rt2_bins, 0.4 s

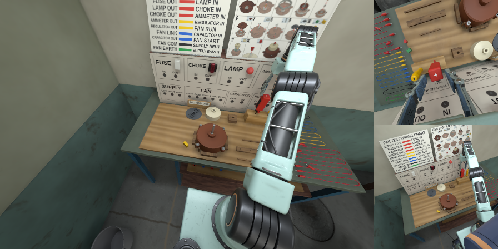R 678 -208 271, -1 -1 -100, 0 100 -1, 58. Base. Camera -6 149 722, 61 12 -78, 19 -98 0

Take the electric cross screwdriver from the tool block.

0 129 128 92 128 128 129 149 128 128 128
